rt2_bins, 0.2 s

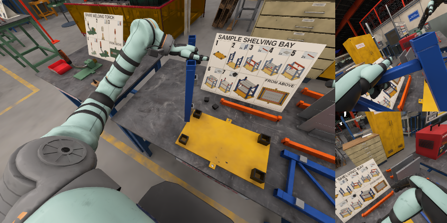R 451 -126 1123, 49 66 -57, 59 -73 -34, 81, tips 13 -10 103, 18 89 104, 3 90 105. L 523 178 1021, -8 -47 -88, -67 68 -30, 0, tips 54 -80 67, 18 -35 58, 4 -37 44. Base. Head 32 43. Camera 167 44 1294, 47 38 -80, 51 -85 -11

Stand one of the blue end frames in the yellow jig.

0 128 128 128 128 128 128 0 128 128 128 128 128 128 128 128 128 108 114 129 127 128 105 255 128 128 128 128 128 128 128 128 128 128 128 128 128 128
